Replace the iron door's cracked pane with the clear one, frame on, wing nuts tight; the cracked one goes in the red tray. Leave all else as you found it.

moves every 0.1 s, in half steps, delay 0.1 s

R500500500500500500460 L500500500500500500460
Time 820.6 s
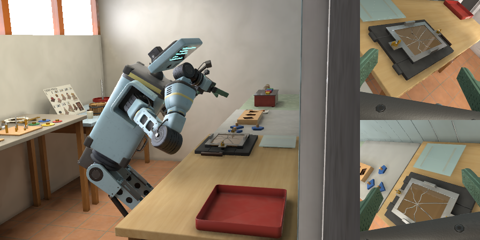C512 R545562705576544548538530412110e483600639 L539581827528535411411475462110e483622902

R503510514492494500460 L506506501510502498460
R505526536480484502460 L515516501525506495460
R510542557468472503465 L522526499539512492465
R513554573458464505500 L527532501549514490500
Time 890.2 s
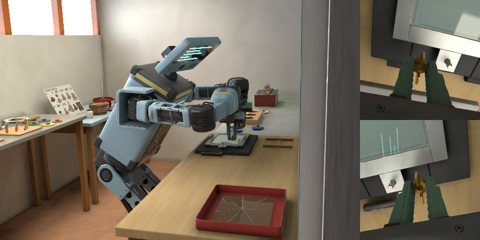C512 R557621709499600501595501470017e520580641 L578620777500600500405500530017e566583851

R453502512 L452502516
R455504511 L456502513
R469506508 L469506508
R484510503 L484510503
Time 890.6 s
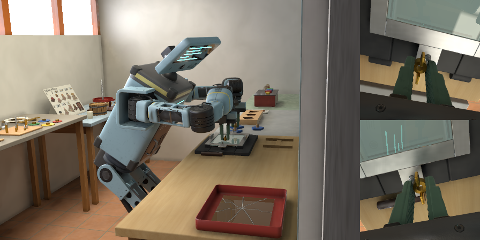C512 R547622712501600500595499470017e519581641 L569620780500600500405500530017e563584855

R494514501 L494514501
R500518500 L498516502
R500520500 L500518502
R500520500 L500520500
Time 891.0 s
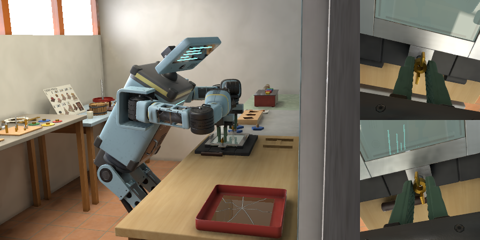C512 R546625712500600500595500470017e518583640 L568623780500600500405500530017e563585856

R500512500 L500514500
hold
hold
hold
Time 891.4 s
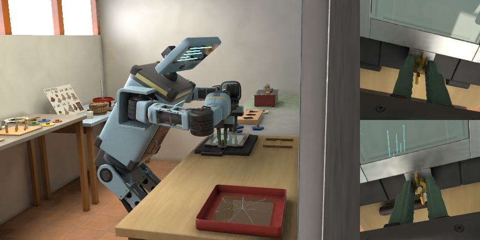C512 R546627712500600500595500470017e518584640 L568626780500600500405500530017e562586856

R500502500500542502500 L500500500500544500500e500490500
R500502500500586502500 L500500500502588500500
R500502500500604502500 L500500500502604500500
R500502500500604502500e500496500 L500500500500604500500
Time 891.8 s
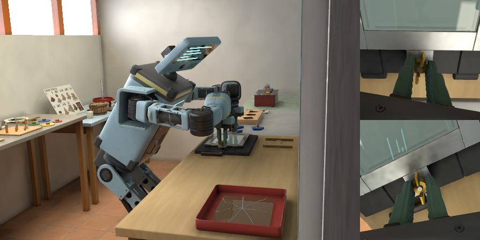C512 R546627712501600500576499434017e518584640 L568626780500600500425500566017e563585856

R500500500500604502500 L500500500500604500500
R500500500501606504500 L500500500500606500500
R500500498501606504500 L500498500500606500500
R502500498500598502500 L500498500500598500500
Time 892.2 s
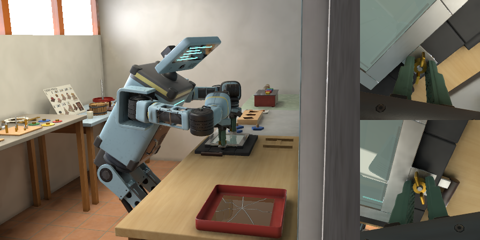C512 R546627713500600500507500400017e518584640 L568626780500600500494500600017e562586856

R502500498500562502500 L500498500500562500500
R502500498500522500523 L500498500500522500523
R502500498500504500500
hold
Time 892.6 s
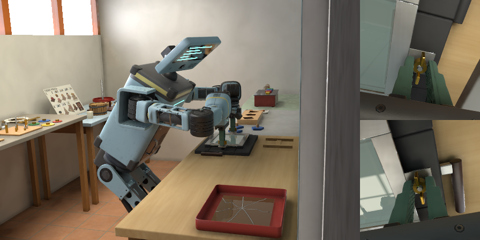C512 R546627712500600500470500405029e518585640 L568626780500600500530500595032e562586856

hold
R498500502
R502496508 L502496508
R499492515500498500500 L499494515
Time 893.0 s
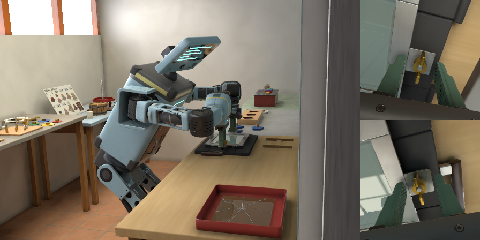C512 R546627713500600500470500405040e519585641 L568625780500600500530500595040e562586857

R481492516500490500500 L481496516500492500500e490488519
R465498518500482500500 L465498518500482500500
R475500538500480500500 L475498536500480500500
R497500556500480500500 L497500554500480500500
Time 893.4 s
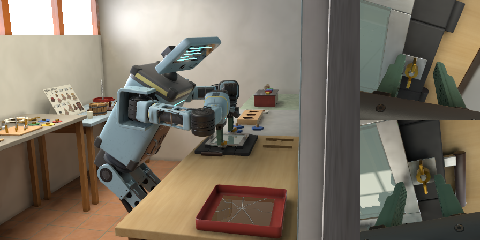C512 R542626716500600500478500402040e521585644 L563625784500600500522500598040e558584862

R523500540500480500500 L521502541500478500500
R538502515500478500500 L538502517500478500500
R545502499500478500500 L545500499500480500500
R543502493502480498500 L543500493502480500500
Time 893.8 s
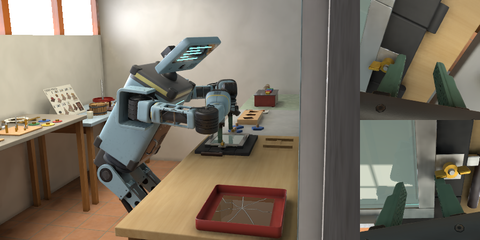C512 R546626723499600499494499400040e525584650 L568625791500600499507501600040e555584866

R528500468502480498500 L528502470502478500500
R505500444500480500500 L505502446500478500500
R480500451500480500500e473494457 L478500454500480500500
R458502476500478500500 L460500474500480500500
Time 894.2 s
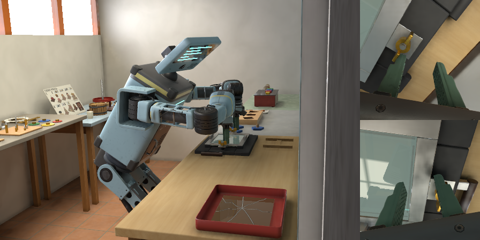C512 R550626716499600500509500400040e521584644 L572625784500600500490500600039e561585858

R447500491500478500500 L449500488500480500500
R446500495498480500500 L445500493498480500500
R457500519498480500500 L455500520498480500500e481490528
R473502548500480500500 L471500549500480500500
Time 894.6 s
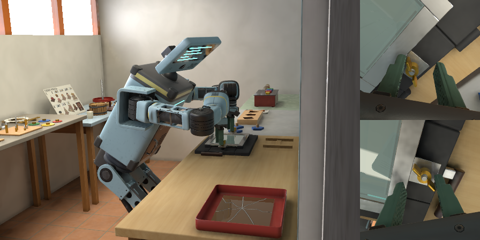C512 R540626714500600499525499403040e519584641 L562625782501600500475500597040e560585859

R502500549500480500500 L500500549500480500500
R527500531500478500500 L527502531500480502500
R541500520502478500500 L541500520500478502500
R542500514502480500500 L542502514500478500500
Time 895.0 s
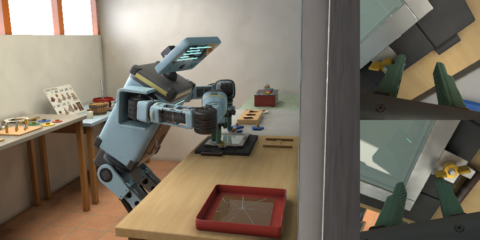C512 R542626722500600499540499408040e524584648 L563625790500600500461500592040e555584866

R540500486500480500500 L540502488500478498500
R529500455500480500500 L530502457502480500500
R501500447502480498500 L502500449502480500500
R475502456500480498500 L475500458500480500500
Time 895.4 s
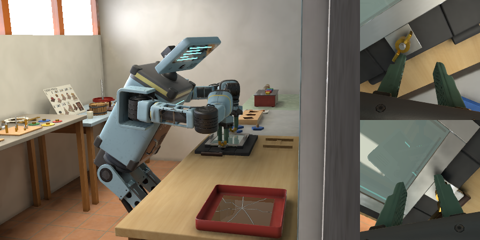C512 R548626718500600500553500415039e521584644 L570625786500600500447499585039e560585860

R458502466500478500500 L460500465500480498500
R455500473500478500500 L455500471500480500500
R451500500500480500500 L451498498500480500500
R454502532498480500500 L453500530498480500500
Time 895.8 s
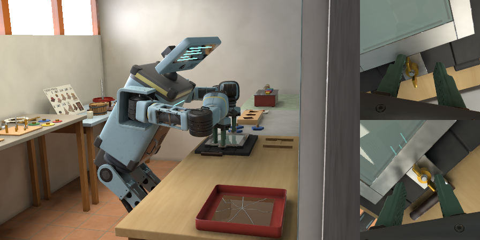C512 R540627711500600500566500425040e517584638 L562625779500600501434500575040e563586856

R481502545498480500500 L478502543498480500500
R511500541500480500500e525492532 L509500541500478502500e471488539
R527500533502480500500 L528500535500478502500e473486536
R530500528502480500500 L533500530500480500500
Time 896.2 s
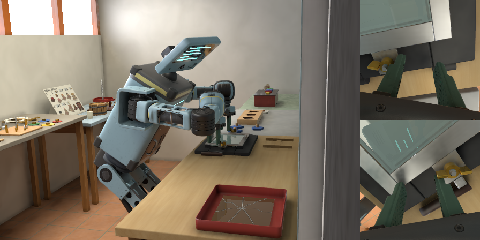C512 R538627719500600499577499436040e522583645 L559625787500600500423500564040e557584864

R542500506500478500500 L542500506502480500500
R548500474500478500500 L548500474502480500500
R525500454500480500500 L525502454500478498500
R496500450500480498500 L496502452500478498500
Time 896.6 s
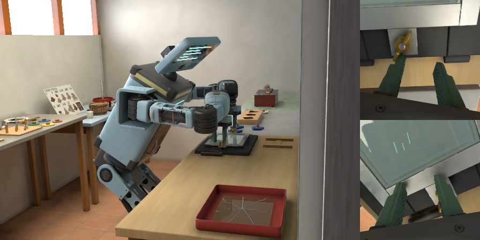C512 R546627718500600499586500449039e521583644 L567625786500600501414499551039e560585860

R480500451500480498500 L480500451500480500500
R478500454500480500500 L478500452500480500500
R477502470500480500500 L477500470500480500500
R480502494500480500500 L480500494498482500500
